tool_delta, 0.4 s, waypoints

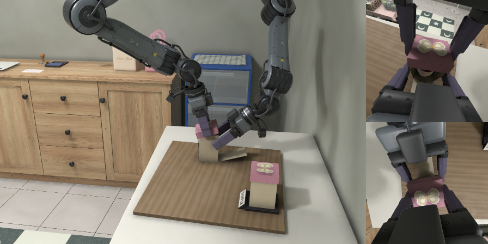R 78 495 1154, 29 96 -2, -4 0 -100, 72. L 112 536 1153, -77 64 3, 4 1 100, 80. Base. Camera 619, 0 38 93, 100 0 0

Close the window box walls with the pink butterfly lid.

R500500500500500500498 L493500461500499500500
